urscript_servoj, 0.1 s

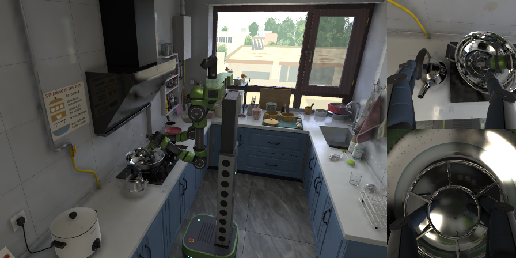R joints -15 18 68 44 -70 72, 621 -2 278, 36 11 -93, 25 -97 -2, 56, tips 0 -37 145, 12 37 146, -12 34 146. L joints 11 -9 134 49 -93 77, 501 193 513, 67 -5 -74, -7 -100 0, 126, tips 0 75 145, 12 -74 147, -12 -74 147. Torso joints 768. Base. Camera -351 1814 1437, 26 -89 -38, -96 -28 0
servoj([-0.2545, 0.3218, 1.1790, 0.7731, -1.2290, 1.2634]) # right
rq_move(143) # right
set_thumb([0.000, -0.037, 0.145]) # right
set_index([0.012, 0.037, 0.146]) # right
set_middle([-0.012, 0.034, 0.146]) # right
servoj([0.1917, -0.1587, 2.3411, 0.8593, -1.6271, 1.3411]) # left
rq_move(0) # left
set_thumb([0.000, 0.075, 0.145]) # left
set_index([0.012, -0.074, 0.147]) # left
set_middle([-0.012, -0.074, 0.147]) # left
set_torso([0.768])
set_base([0.000, 0.000, 0.0000])

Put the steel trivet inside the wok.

servoj([-0.2538, 0.3218, 1.1787, 0.7743, -1.2290, 1.2622]) # right
rq_move(127) # right
set_thumb([0.000, -0.043, 0.146]) # right
set_index([0.012, 0.042, 0.147]) # right
set_middle([-0.012, 0.042, 0.147]) # right
rq_move(30) # left
set_thumb([0.000, 0.062, 0.145]) # left
set_index([0.012, -0.062, 0.146]) # left
set_middle([-0.012, -0.062, 0.146]) # left
